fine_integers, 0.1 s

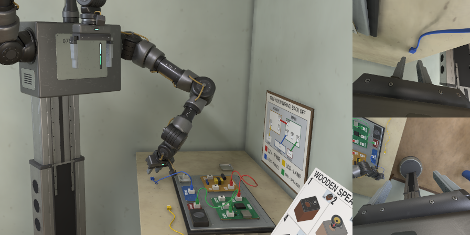R 373 -101 545, 0 0 -100, 0 -100 0, 110. L 196 300 46, -69 17 -71, -24 -97 1, 30. Base. Camera 1452 -747 640, -71 67 -21, 68 73 2
37285,-10122,54458,-31412,-1,11,11000,19563,29991,4584,-28005,3504,11651,2974,0,0,0

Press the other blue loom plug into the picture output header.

37305,-10161,54445,-31408,-1,14,11000,19586,30021,2722,-28006,3391,11651,2974,-1,3,-4
